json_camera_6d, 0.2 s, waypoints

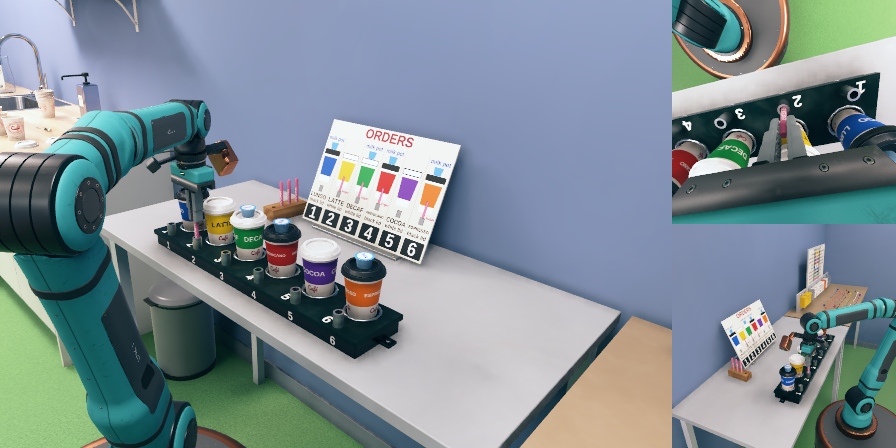R -326 -20 1231, -2 93 38, -72 -27 64, 9. Base. Camera 572, 2 -93 -37
{"arm": {"position": [-0.326, -0.020, 1.231], "rotation": [-0.695, 0.257, -0.672, -0.719, -0.274, 0.639], "gripper": 0.009}, "base": [0.000, 0.000, 0.000]}

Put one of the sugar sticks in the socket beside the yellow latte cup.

{"arm": {"position": [-0.326, -0.019, 1.232], "rotation": [-0.695, 0.258, -0.671, -0.719, -0.278, 0.637], "gripper": 0.028}, "base": [-0.001, 0.001, 0.000]}
